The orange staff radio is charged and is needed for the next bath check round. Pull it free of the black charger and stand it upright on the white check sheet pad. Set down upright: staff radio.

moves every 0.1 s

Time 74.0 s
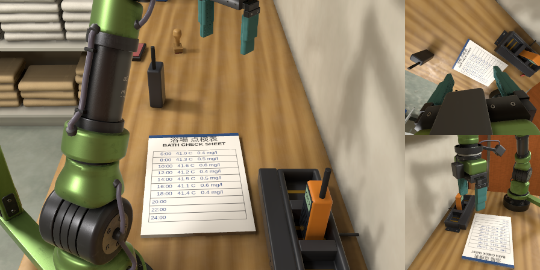C537 R512594448500600500571500430094e480536377

hold
R502500493501502498500
R506501483502504495500
R511502471503507492500
R516502461504510489500
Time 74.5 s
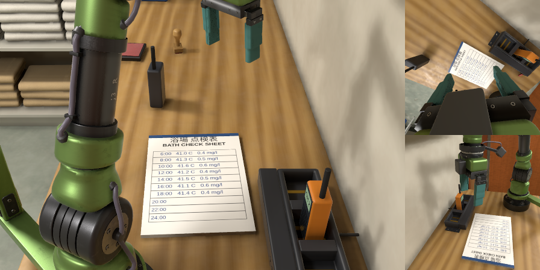C537 R515594439509600503565497424094e476533370

R518502456505512488500
R518503454506512487500
R518505454505512487500
R519506454505512487500
R520508455505512487500
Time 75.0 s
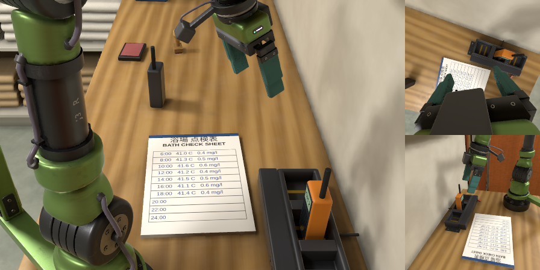C537 R525597415533594509546493411094e466528348

R520510456505512487500
R520514457505513487500
R521517459505513487500
R523522463505512487500
R524527467505512487500
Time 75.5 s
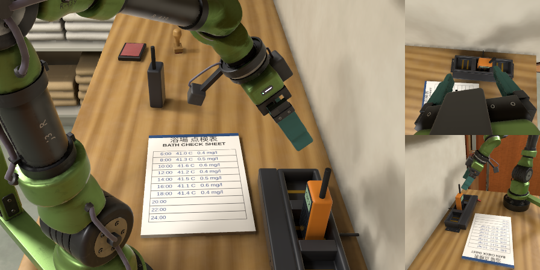C537 R537606394557582508523494403094e457529336

R522530474504512488500
R518530482504510489500
R516530487504509490500
R516533490504508492500
R517536493503507493500
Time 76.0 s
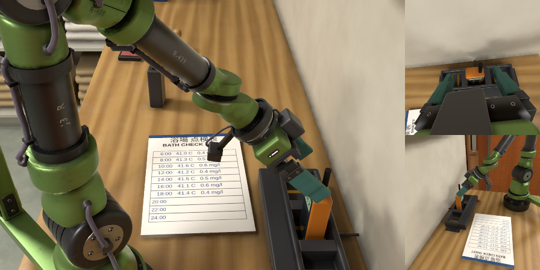C537 R547623385571570502505498400094e463528346

R516536497503505494500
R514534499502503496500
R512529500502502498500
R508521501
R505512501
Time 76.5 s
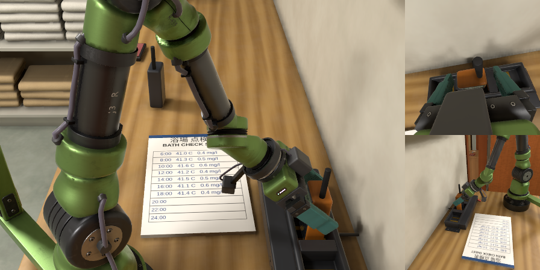C537 R553639385574567501501500400094e482531360

R502505501
R501501500
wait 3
R500500500500500500460
R500500500500500500460
R500500500500500500460
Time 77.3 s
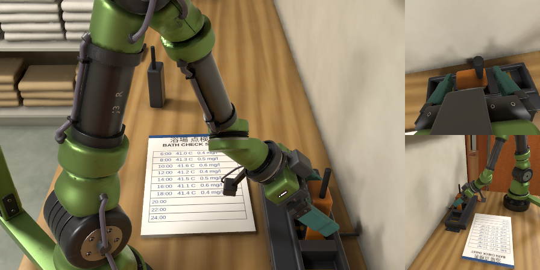C537 R553639385574567501501500400090e484532361

hold
R500500500500500500460
R500500500500500500460
R500500500500500500490
R500500500500500500490
R500499500500500500490
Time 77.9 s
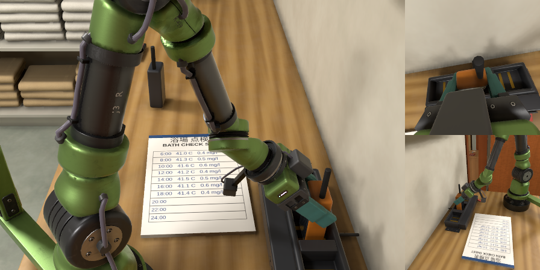C537 R553639385574567501501500400058e484532361

R500494500
R500488500499500500500
R500481500
R500475500
R500476500
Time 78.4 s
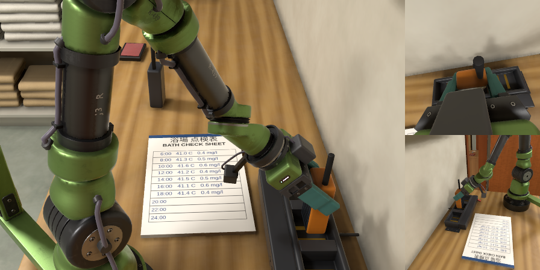C537 R553631385574567500501500400058e477530356

R500482500
R500490500
hold
hold
hold
R493498511
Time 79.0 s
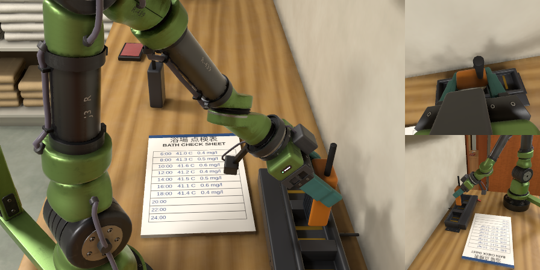C537 R553627385574567500501499400058e472529353

R485497523
R475495533
R466496538
R460496539
R457498536501500500500
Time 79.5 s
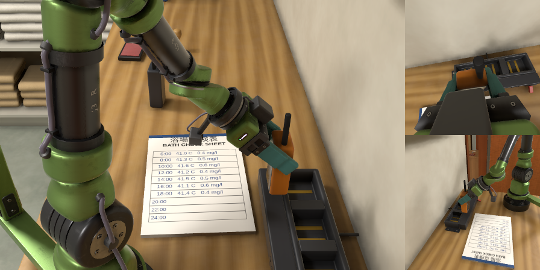C537 R536625403574567500501499400058e471529355

R455501533
R453503532
R452506529
R452510526
R455518520e509509532
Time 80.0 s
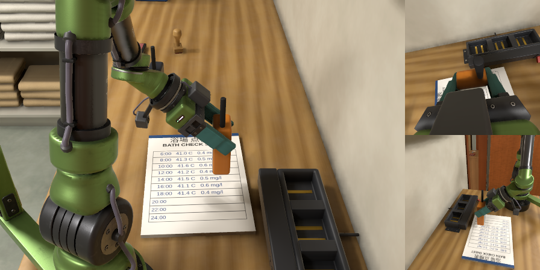C537 R511628418574567501501500400058e471531365

R461525515
R474526509
R486523504
R495517501
R499510500
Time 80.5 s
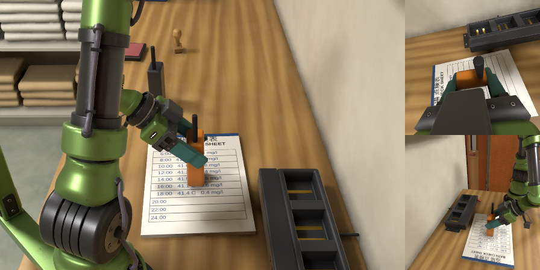C537 R501640421574567501501500400058e475537380

R500504500
hold
hold
R501501500500500500536
hold
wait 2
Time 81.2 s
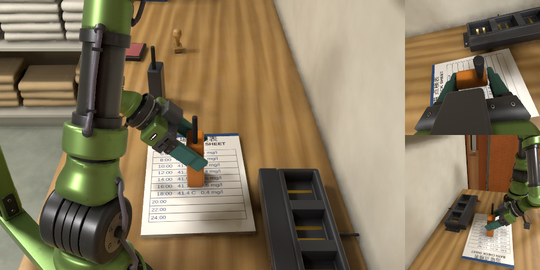C537 R501640421574567501501500400074e475537381

hold
R500499500
R500498500
R499496500
R495489500
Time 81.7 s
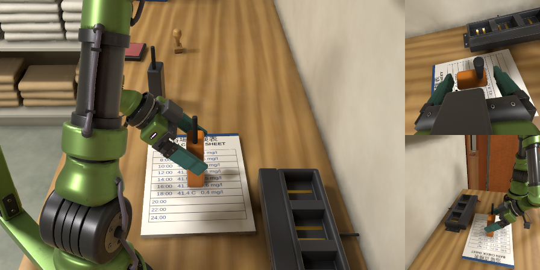C537 R501639421574567501501500400094e475537381

R490481500
R484468500
R479457500
R477451499
R478451500
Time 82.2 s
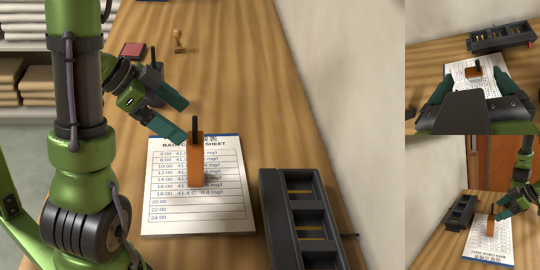C537 R491619421574567501501500400094e468531366

R482458500
R486469500
R493483500
R498494500
hold
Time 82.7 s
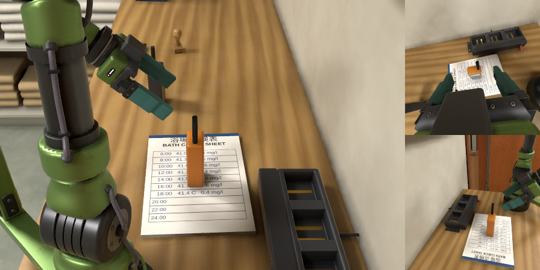C537 R486608421574567501501500400094e464529357

hold
hold
hold
hold
hold
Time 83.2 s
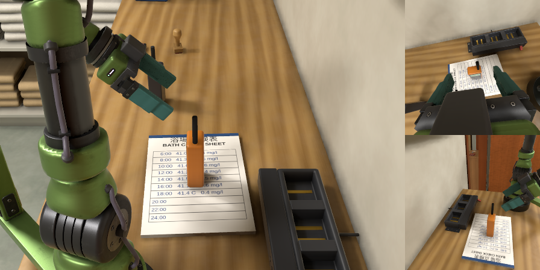C537 R486608421574567501501500400094e464529357

hold
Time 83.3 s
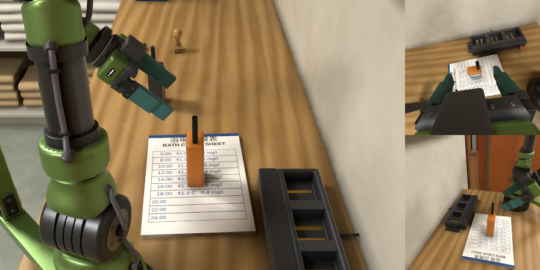C537 R486608421574567501501500400094e464529357

hold
hold
hold
hold
hold
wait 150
done
